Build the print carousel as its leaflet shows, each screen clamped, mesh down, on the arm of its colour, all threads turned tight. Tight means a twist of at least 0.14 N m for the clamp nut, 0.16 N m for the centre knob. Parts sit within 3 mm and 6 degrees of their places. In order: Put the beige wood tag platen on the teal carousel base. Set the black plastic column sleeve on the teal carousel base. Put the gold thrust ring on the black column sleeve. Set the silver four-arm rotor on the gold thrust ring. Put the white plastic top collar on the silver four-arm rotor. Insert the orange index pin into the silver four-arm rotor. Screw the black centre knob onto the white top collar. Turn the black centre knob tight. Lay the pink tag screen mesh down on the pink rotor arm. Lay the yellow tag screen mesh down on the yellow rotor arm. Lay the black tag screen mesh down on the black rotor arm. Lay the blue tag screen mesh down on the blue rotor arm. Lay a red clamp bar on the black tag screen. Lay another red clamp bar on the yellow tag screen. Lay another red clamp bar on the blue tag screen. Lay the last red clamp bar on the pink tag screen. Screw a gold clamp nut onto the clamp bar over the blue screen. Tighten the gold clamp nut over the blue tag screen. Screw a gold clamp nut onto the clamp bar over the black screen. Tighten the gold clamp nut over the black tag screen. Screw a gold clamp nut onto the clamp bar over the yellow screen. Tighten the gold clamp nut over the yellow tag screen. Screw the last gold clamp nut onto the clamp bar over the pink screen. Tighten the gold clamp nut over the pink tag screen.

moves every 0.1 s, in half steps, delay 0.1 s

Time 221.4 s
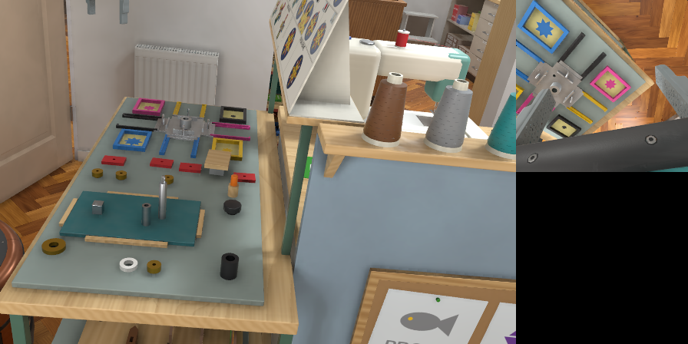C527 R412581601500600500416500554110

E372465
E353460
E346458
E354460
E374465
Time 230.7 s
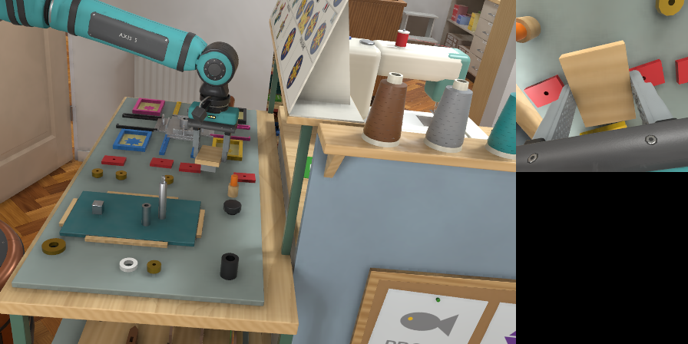C527 R488640528500600501402500518057

R379476378498592500500
R374482373498598501500
R371486372498600501500
R371490372498600501500
R371496371498600501500
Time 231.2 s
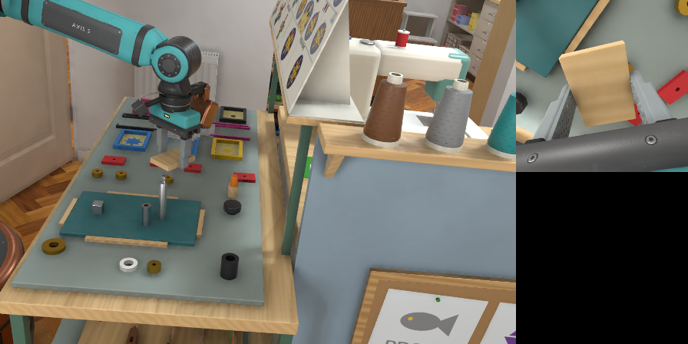C527 R466636505500600501429500571057

R371502371499598502500
R376504379499594502500
R388506392497584501500
R414512417497566501500
R443520444498544502500
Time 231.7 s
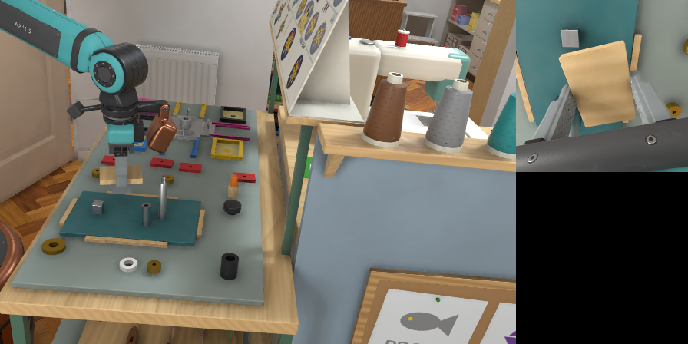C527 R443637482500600501483499599057

R468518470
hold
R494502496500504500500
hold
R498498502
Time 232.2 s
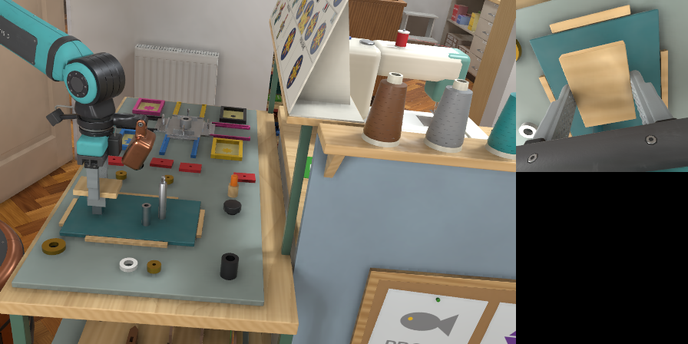C527 R438639477500600500498500600057

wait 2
R496498500
R496502500
R496506500
R498508500
R498510500
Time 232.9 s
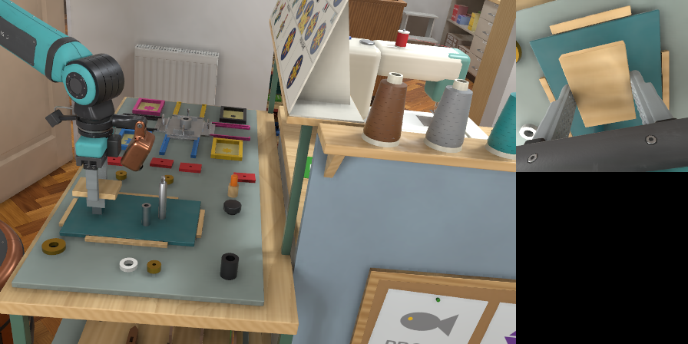C527 R438640477500600501498499600057

R498512500
R498512502
R498512502
R498512502
R498512502
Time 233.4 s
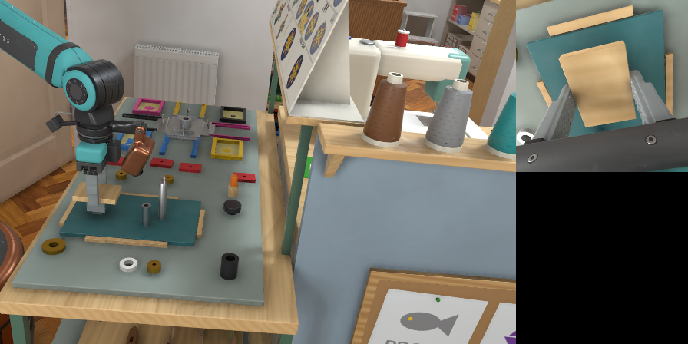C527 R438643476500600501498499600057

R498512502
R498512502
hold
hold
hold
